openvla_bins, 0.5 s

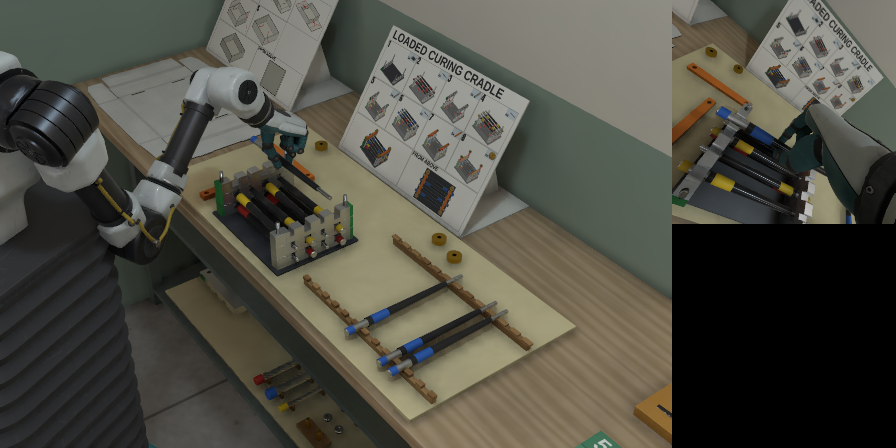R -102 -125 1841, 0 81 59, 81 -35 47, 3, tips 15 34 124, 16 58 125, 7 45 63, -10 42 56, -22 41 51. Base. Camera 1138, 0 -81 -59

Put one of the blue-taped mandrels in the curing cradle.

127 128 128 129 129 129 0 130 128 128 128 128 128 128 128 128 128 128 128 128 128 128 128 128 128
